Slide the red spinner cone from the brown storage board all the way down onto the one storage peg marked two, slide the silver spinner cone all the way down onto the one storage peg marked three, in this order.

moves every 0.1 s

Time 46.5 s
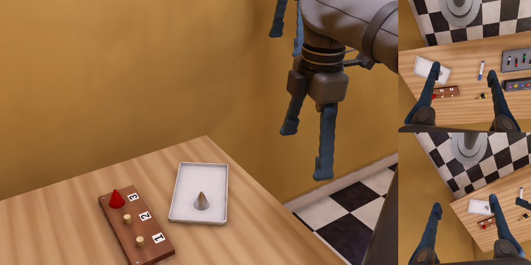C532 R549572456500600500520500402124e553524538 L545597383500600500521500402124e590541314

hold
L495502501500500501500
L486505504500501502500
L472510507500502505500
L458515511499503508491
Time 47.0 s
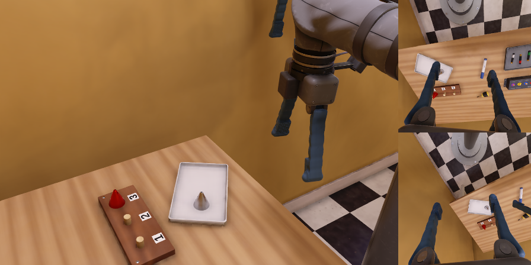C532 R549572456500600500520500402124e552524538 L539599385497600500519501402119e589542315

L447519514499504512500
L440522516499506514486
L436523517499507517500
L435523517499507518486e481521521
L434522518498507519500e483524521
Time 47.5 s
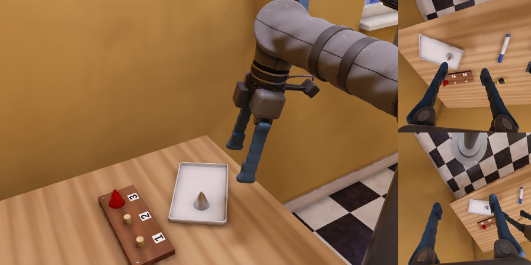C532 R549572456500600500520500402124e552524538 L515608392477597500511502401087e580547324

L434522518499507520485
L434523518499508520500
L435524518499508520486e486518521
L435524517499507520500e486517523
L436525517499507519492e486514526
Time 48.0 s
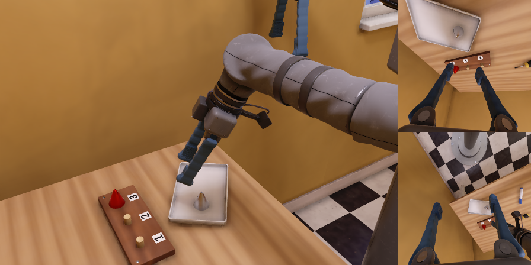C532 R549572456500600500520500402124e552524538 L490617398455589501501502400058e574555334

L436526516499506517500e485517529
L437528516499506515500
L440529515499504512500e484519540
L444531513e483517546
L454527510
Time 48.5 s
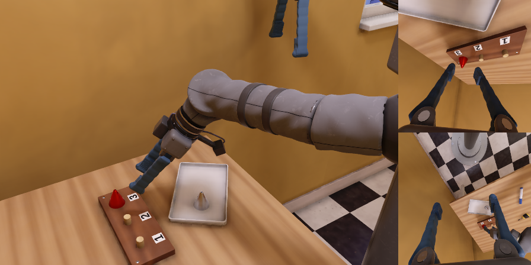C532 R549572456500600500520500402124e552524538 L463630405440580504494500400050e567562349

L467522506
L480515503
L489509501
L494505501
hold
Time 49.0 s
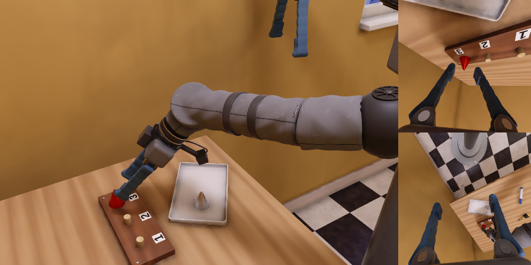C532 R549572456500600500520500402124e552524538 L456635407439579504493500400050e564566360

hold
hold
L495507500
L489514501
L482522501
L479526502
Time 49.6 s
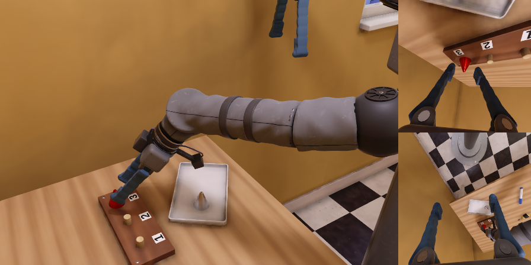C532 R549572456500600500520500402124e552524538 L453638407439579504493500400050e564569365

L481524501
L486518501
L492510500
hold
hold
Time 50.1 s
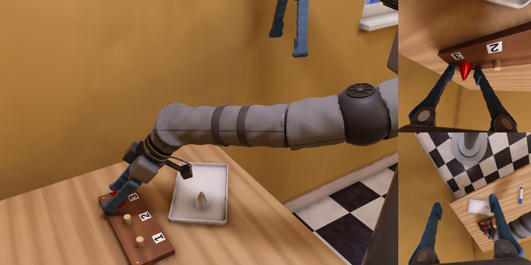C532 R549572456500600500520500402124e552524538 L447646407439579504493500400050e563573378

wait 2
L500501500500500500490
L500501500500500500490
L500501500500500500490
hold
L500501500500500500491
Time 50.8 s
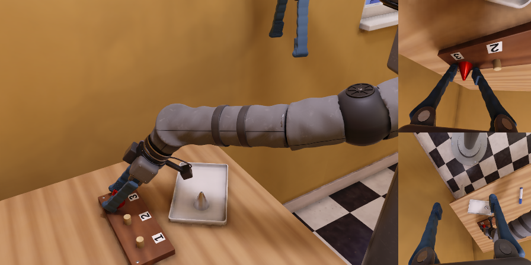C532 R549572456500600500520500402124e553524538 L447646407439579504493500400040e563573378

hold
hold
hold
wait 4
L500500500
L500498500
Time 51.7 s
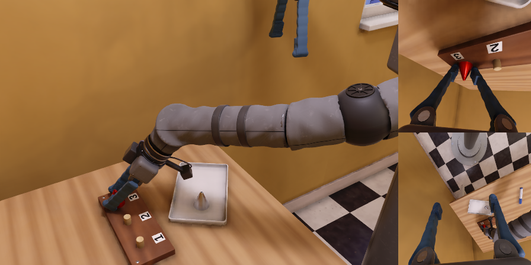C532 R549572456500600500520500402124e553524538 L447646407439579504493500400032e563573378

L500494500
L500489500
L499483500
L499480500
L500481500
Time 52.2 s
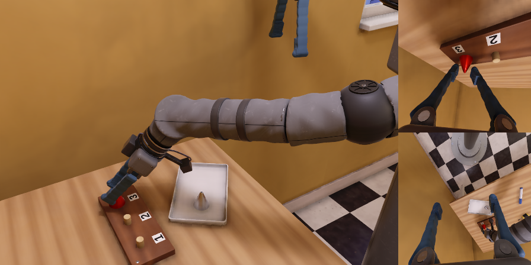C532 R549572456500600500520500402124e553524538 L447640407438579504493500400031e563571375

L501487500
L500493500
hold
hold
L500505500500500500515
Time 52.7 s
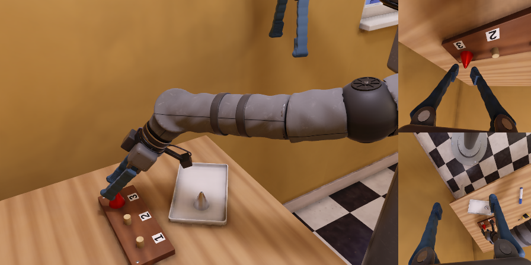C532 R549572456500600500520500402124e553524538 L447638407439579504493500400031e562569373

L500511500
L501517500
L501518500
L500516500
L500514500
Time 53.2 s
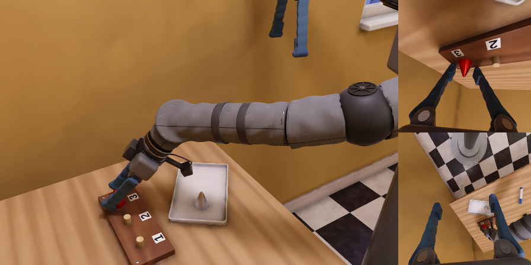C532 R549572456500600500520500402124e552524538 L447644407439579504493500400046e563572376

L500508501
hold
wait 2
L500500500500500500486
hold
hold
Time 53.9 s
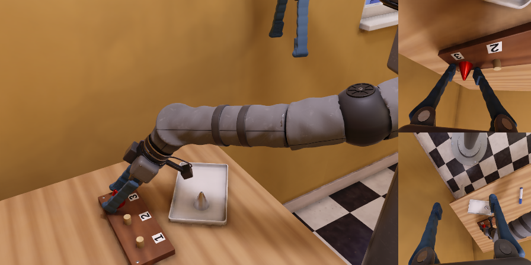C532 R549572456500600500520500402124e553524538 L447646408438579504493500400046e563573377

hold
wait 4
L500499500
L500497500
L500493499
L500489499
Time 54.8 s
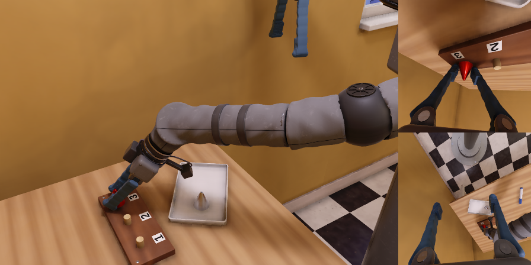C532 R549572456500600500520500402124e553524538 L447645408439579504493500400032e563573377

L500485500
L500482500
L500483501
L500486499
L500490500
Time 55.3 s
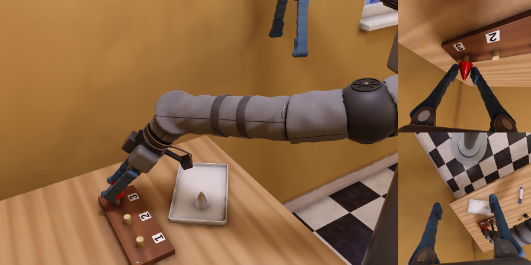C532 R549572456500600500520500402124e552524538 L447639407438579504494500400032e562569373

hold
hold
hold
L503500495
L506500489
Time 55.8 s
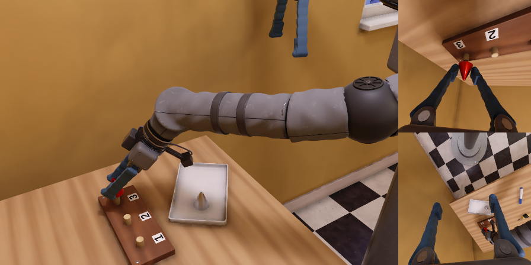C532 R549572456500600500520500402124e553524538 L448637407438579504493500400032e562568372

L511500479
L515500473
L518500469
L519501469
L516502475
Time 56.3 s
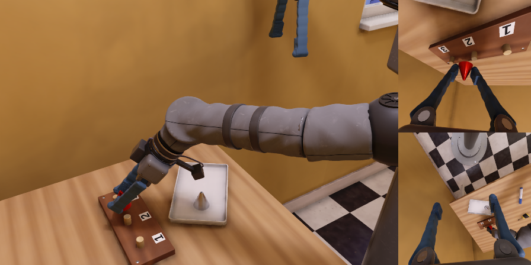C532 R549572456500600500520500402124e553524538 L454637396438579504494500400032e565567356

L511504481
L506508490
L503513495
L501516499
L500518500
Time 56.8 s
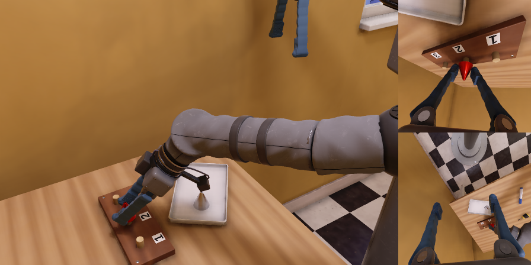C532 R549572456500600500520500402124e553524538 L456642392438579504493500400032e567568351

L500517500
L500514500
L500508500
hold
hold
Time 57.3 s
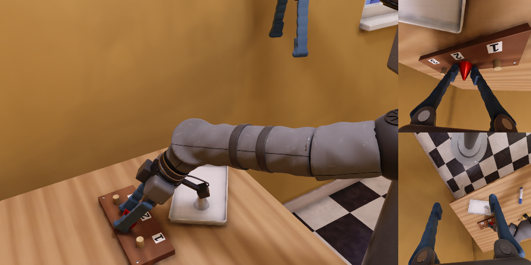C532 R549572456500600500520500402124e552524538 L456646392438579504493500400032e567571353

hold
hold
L500501500500500500517
hold
hold
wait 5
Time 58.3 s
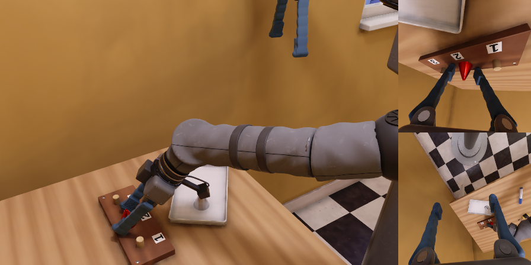C532 R549572456500600500520500402124e553524538 L456646392438579504493500400049e568571352

L505494500
L510487500e505494484
L519474498
L528466499500499500500
L538465503500498500500
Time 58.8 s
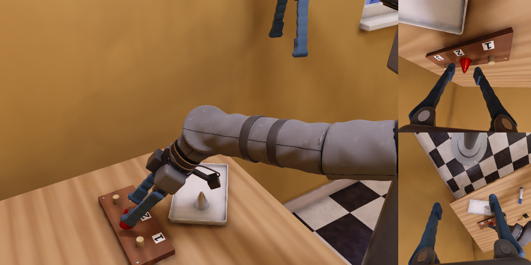C532 R549572456500600500520500402124e553524538 L461639392438578504494500400049e570567345

L547470509500496500500
L553480515500494500500
L556490520500493500500
L558497524500493500500e506495489
L558499525500493500500e502495495
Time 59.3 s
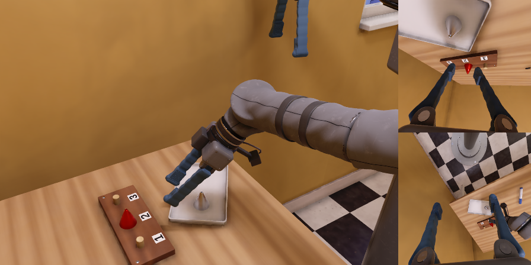C532 R549572456500600500520500402124e553524538 L483631398437578499501500400049e574560334

L558500526500493500500e497484502
L556502526500493500500e491472510
L548510524500495500500e487470518
L536518520500496500500e486480521
L519520512
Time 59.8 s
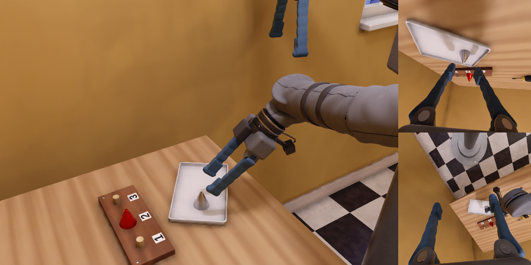C532 R549572456500600500520500402124e552524538 L505635408437577494510501400049e571552338

L505518506
L497512502
L496507500
hold
L499502500
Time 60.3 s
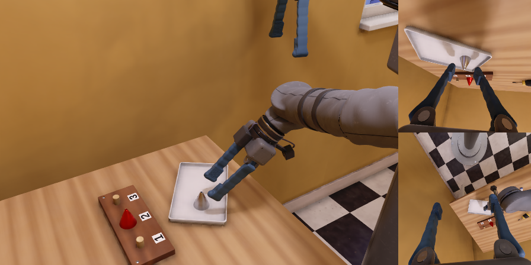C532 R549572456500600500520500402124e552524538 L505638409437577494511500401049e570554341

hold
hold
hold
L495506500
L490513499
L483521498
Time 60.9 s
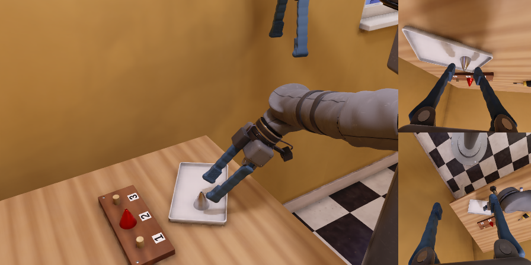C532 R549572456500600500520500402124e553524538 L503640409437577494511500401049e569555341

L480525497
L482522498
L487517498500500500500
L493509499
hold
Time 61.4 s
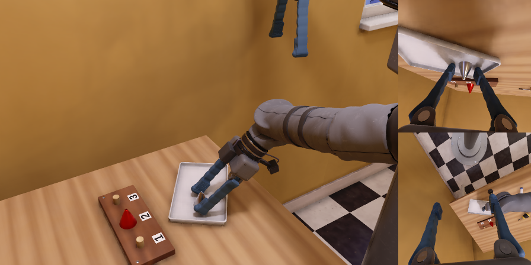C532 R549572456500600500520500402124e552524538 L497649408437578493511500401049e569561344

hold
hold
L500500500500500500483
hold
hold
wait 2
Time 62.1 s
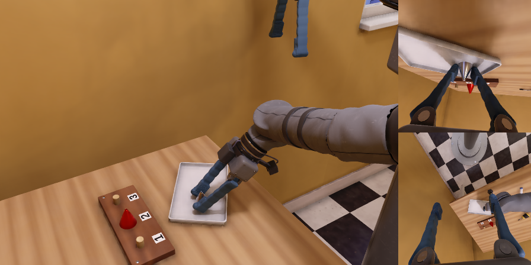C532 R549572456500600500520500402124e553524538 L496649408437578494511500401033e569561344

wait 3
L499499500
L499497500
L500492500
L500486500
L500479500
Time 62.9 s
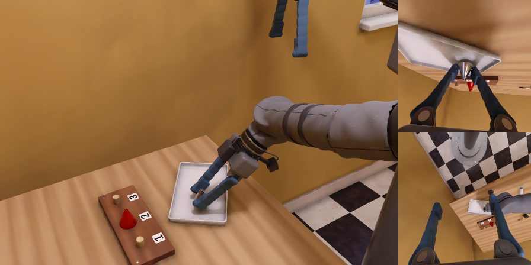C532 R549572456500600500520500402124e553524538 L496646408437578494511500401033e569560344

L500475500
L500476500
L500480500
L500488499
hold
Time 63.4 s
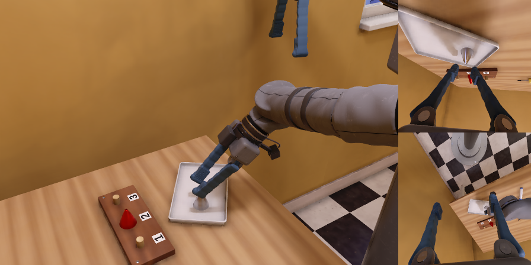C532 R549572456500600500520500402124e553524538 L496638408437578494510500401032e569554343

hold
hold
L500507500500500500513
L500515500
L501525500
L501528500
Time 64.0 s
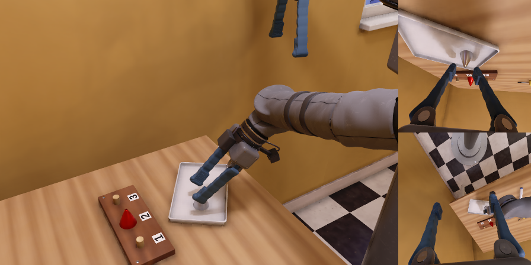C532 R549572456500600500520500402124e553524538 L496641408437578494511500401045e569556343

L500525500
L500519501
L500511501
hold
hold
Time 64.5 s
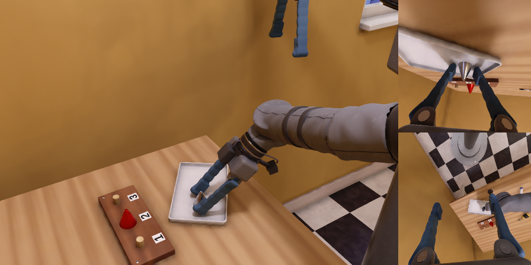C532 R549572456500600500520500402124e553524538 L496649408437578494511500401045e569561344

hold
hold
L500500500500500500486
hold
hold
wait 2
